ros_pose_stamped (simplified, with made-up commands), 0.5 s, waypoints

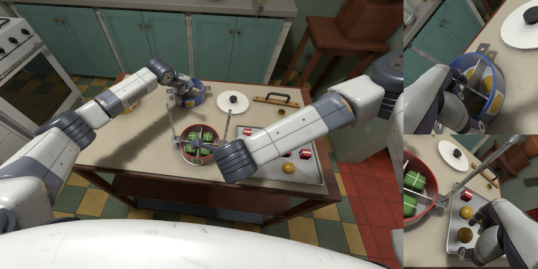R 383 -83 95, 0 -13 -99, 94 -34 5, 28, tips 15 17 125, 15 76 126, 6 44 74, -10 41 66, -22 39 60. L 690 155 45, 0 0 -100, -94 35 0, 52, tips 15 -1 125, 15 -92 126, 6 -44 74, -10 -40 66, -21 -39 59. Base. Head 7 56. Camera 121 9 603, 56 7 -83, 13 -99 0
right_pose: {position: {x: 0.3827, y: -0.0829, z: 0.0951}, orientation: {x: 0.816, y: 0.574, z: -0.036, w: 0.055}}
right_gripper: {position: 0.0281}
right_thumb: {thumb_x: 0.0148, thumb_y: 0.0167, thumb_z: 0.1249}
right_index: {index_x: 0.0153, index_y: 0.0758, index_z: 0.1256}
right_middle: {middle_x: 0.0064, middle_y: 0.0437, middle_z: 0.0744}
right_ring: {ring_x: -0.0099, ring_y: 0.0406, ring_z: 0.0660}
right_little: {little_x: -0.0216, little_y: 0.0387, little_z: 0.0597}
left_pose: {position: {x: 0.6903, y: 0.1552, z: 0.0451}, orientation: {x: -0.569, y: 0.823, z: -0.002, w: 0.001}}
left_gripper: {position: 0.0517}
left_thumb: {thumb_x: 0.0155, thumb_y: -0.0010, thumb_z: 0.1247}
left_index: {index_x: 0.0152, index_y: -0.0919, index_z: 0.1255}
left_middle: {middle_x: 0.0060, middle_y: -0.0435, middle_z: 0.0743}
left_ring: {ring_x: -0.0101, ring_y: -0.0401, ring_z: 0.0663}
left_little: {little_x: -0.0211, little_y: -0.0394, little_z: 0.0595}
base: {forward: 0.0000, left: 0.0000, turn_left: 0.000}
head: {pan: 0.126, tilt: 0.977}

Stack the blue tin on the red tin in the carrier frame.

right_pose: {position: {x: 0.3912, y: -0.2142, z: 0.0903}, orientation: {x: 0.895, y: 0.446, z: 0.025, w: 0.012}}
right_gripper: {position: 0.0312}
right_thumb: {thumb_x: 0.0149, thumb_y: 0.0157, thumb_z: 0.1244}
right_index: {index_x: 0.0153, index_y: 0.0786, index_z: 0.1256}
right_middle: {middle_x: 0.0064, middle_y: 0.0438, middle_z: 0.0745}
right_ring: {ring_x: -0.0099, ring_y: 0.0408, ring_z: 0.0658}
right_little: {little_x: -0.0213, little_y: 0.0387, little_z: 0.0597}
left_pose: {position: {x: 0.6902, y: 0.1554, z: 0.0452}, orientation: {x: -0.569, y: 0.822, z: -0.002, w: 0.001}}
left_gripper: {position: 0.0337}
left_thumb: {thumb_x: 0.0155, thumb_y: -0.0158, thumb_z: 0.1251}
left_index: {index_x: 0.0158, index_y: -0.0767, index_z: 0.1259}
left_middle: {middle_x: 0.0060, middle_y: -0.0435, middle_z: 0.0712}
left_ring: {ring_x: -0.0100, ring_y: -0.0401, ring_z: 0.0633}
left_little: {little_x: -0.0211, little_y: -0.0394, little_z: 0.0565}
head: {pan: 0.129, tilt: 0.976}
